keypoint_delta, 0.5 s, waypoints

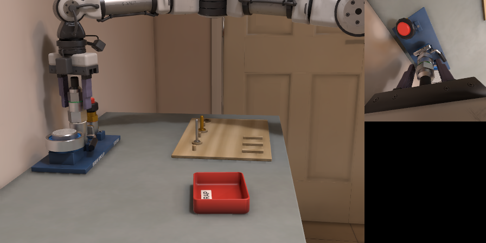R -262 227 1037, 0 100 0, 91 0 -41, 54. Base. Camera 360, 0 26 97, 100 2 0

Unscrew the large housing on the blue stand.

R500499500548501476453501524 B499500500
